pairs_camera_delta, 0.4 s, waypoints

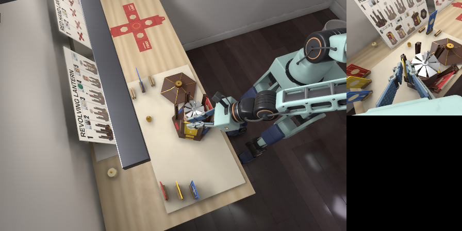R 74 26 785, -68 19 71, 17 -90 41, 13. Base. Camera 893, -3 -42 -91

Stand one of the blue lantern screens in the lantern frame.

position x=-19 y=-35 z=-35 rotation rx=+0.2 ry=+1.3 rz=+5.1 | base forward=+0 left=+0 turn_left=+0.0
